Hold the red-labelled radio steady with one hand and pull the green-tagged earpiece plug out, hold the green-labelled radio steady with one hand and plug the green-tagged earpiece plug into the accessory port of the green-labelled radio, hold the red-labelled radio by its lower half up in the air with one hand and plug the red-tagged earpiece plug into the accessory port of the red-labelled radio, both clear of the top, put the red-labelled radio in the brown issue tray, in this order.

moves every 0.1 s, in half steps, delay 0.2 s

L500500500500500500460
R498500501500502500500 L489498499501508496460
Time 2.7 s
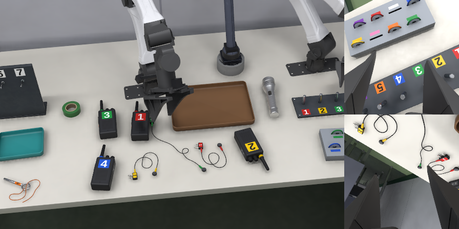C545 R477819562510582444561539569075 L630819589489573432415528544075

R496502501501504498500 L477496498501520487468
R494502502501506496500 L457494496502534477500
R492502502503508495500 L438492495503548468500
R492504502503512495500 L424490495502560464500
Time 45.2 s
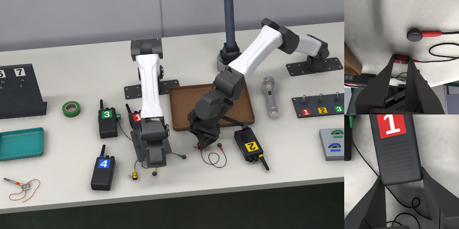C545 R461843570481585549594501533057 L507845559445584496506499400022

R506438500476500490500 L504434513493498498500
R517432501474502489500 L508424527482498495500
R530432498474506489500 L511418540467498495500
R545428496470510488500 L515414554456496490500
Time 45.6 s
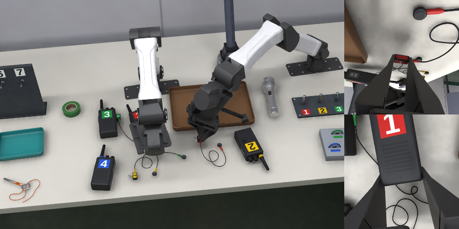C545 R463834568488594532595501532057 L507833562447584489506491401022

R562424493467512485500 L520406565445496489500
R571418492463514481500 L522400569440494486500
R574414491460516478500 L520396571438494486500
R573412492460518478500 L512402565440496486500
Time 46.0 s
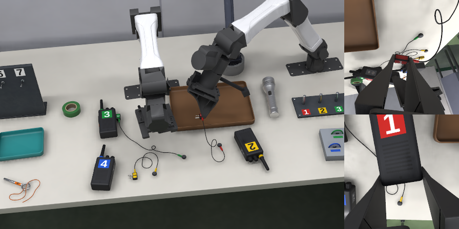C545 R473822565498599512597499526057 L510818573453580463507462408022

R570416489462516477500 L502418551446496486500
R559428489469514480500 L488444532459496489500
R548444493477510484500 L474474510473498493500
R530464496487508489500 L470494496
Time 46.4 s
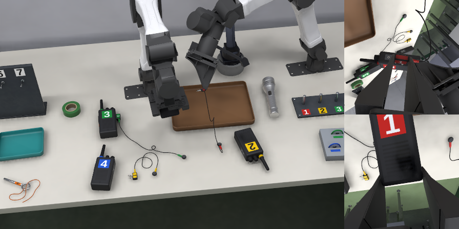C545 R487806561513598484598490517057 L511803583461566435504431428022

R516480499 L479502493493500498500
R508492500497502497500 L491498496
R504496501
hold
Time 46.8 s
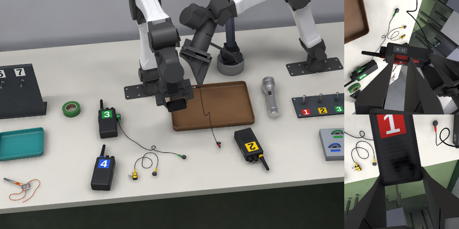C545 R490803561515597479598488515057 L507803583462564433503428430022

hold
hold
hold
L493514483500500500500
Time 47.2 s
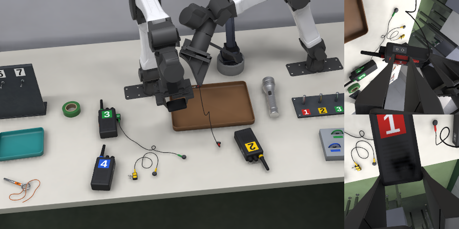C545 R490803561515597479598488515057 L507803583462564433503428430022

L489528470
L486532466
L490528472500502500500
L490522478
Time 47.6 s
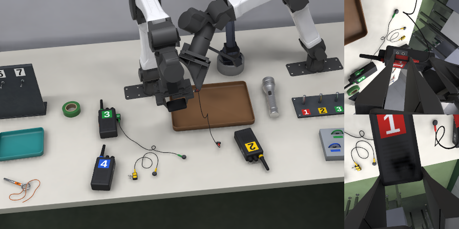C545 R490803561515597479598488516057 L506807578462564433503428430022

L489518484502502499500
L486514487
L485510490
L490506493
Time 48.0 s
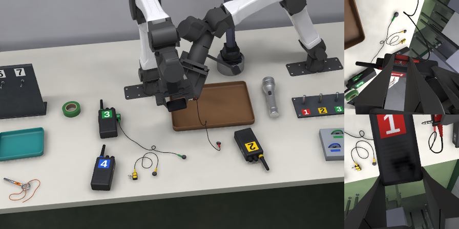C545 R490803561515597479598488516057 L504811575462565434503429429022

hold
hold
hold
hold
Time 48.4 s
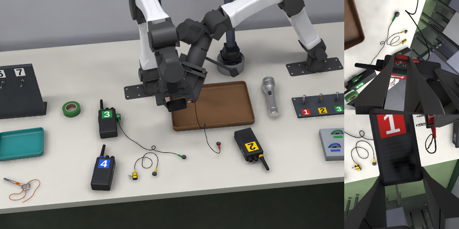C545 R490803561515597479598488516057 L504811575463565434502429429022

hold
hold
hold
hold
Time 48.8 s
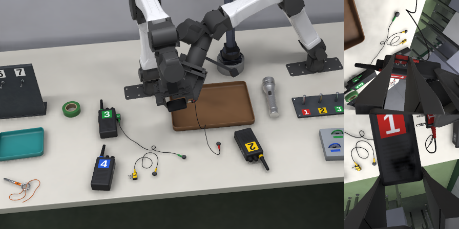C545 R490803561515597479598488516057 L504811575463565434502429429022

hold
hold
hold
hold
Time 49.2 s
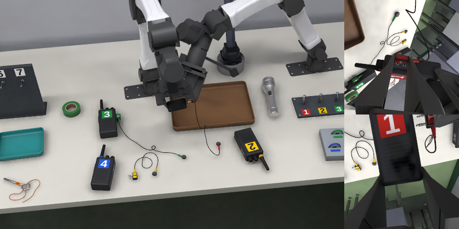C545 R490803561515597479598488516057 L504811575463565434502429429022

hold
hold
hold
L495498495
